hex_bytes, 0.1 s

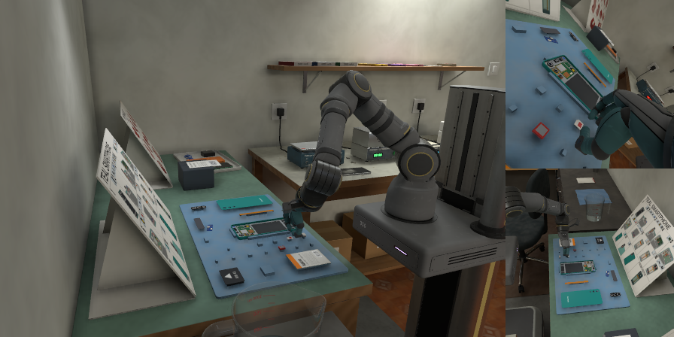R 105 427 824, -1 100 3, -31 -3 95, 8, tips 15 25 90, 15 54 92, 5 37 62. Base. Camera 452, 0 30 95, 100 -1 0

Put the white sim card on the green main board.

8077FE80A817825629E6B800800800800800800800800800800800800
